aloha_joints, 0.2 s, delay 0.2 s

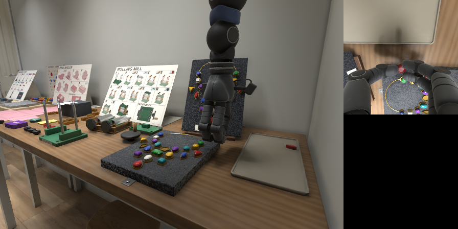R joints 1 101 -106 108 15 -7 -30, -49 -776 48, 0 -1 -100, -42 91 -1, 8, tips 0 -17 159, 15 12 160, -15 15 161. Torso joints 946. Base. Camera -388 -424 228, 84 -50 -23, -51 -86 -1
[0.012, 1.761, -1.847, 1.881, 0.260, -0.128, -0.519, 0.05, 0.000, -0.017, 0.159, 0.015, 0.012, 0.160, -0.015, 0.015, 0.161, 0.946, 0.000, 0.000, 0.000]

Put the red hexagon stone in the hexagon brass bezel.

[0.034, 1.752, -1.768, 2.053, 0.162, -0.301, -0.520, 0.00, 0.000, -0.012, 0.156, 0.015, 0.009, 0.159, -0.015, 0.009, 0.157, 0.946, 0.000, 0.000, 0.000]
